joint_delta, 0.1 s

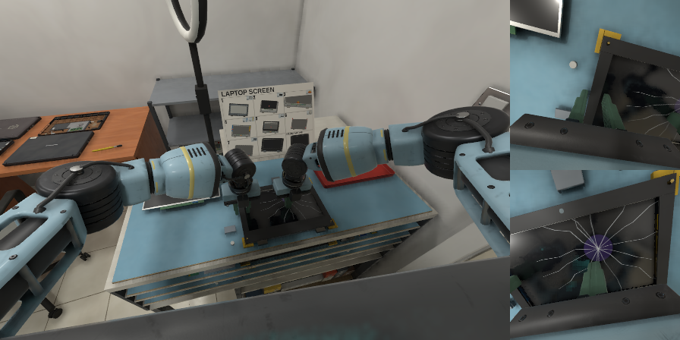R joints 100 29 -120 89 90 -60 55, 475 -182 27, 1 -1 -100, 8 -100 1, 0. L joints 88 3 -103 70 -97 74 -106, 471 -19 32, 0 1 -100, 9 -100 -1, 27. Torso joints 510. Base. Head -8 45. Camera 102 -11 588, 70 -10 -71, -14 -99 0

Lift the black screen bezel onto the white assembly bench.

R496500499497499503499500 L498498499496500499498500 B500500500 E499500
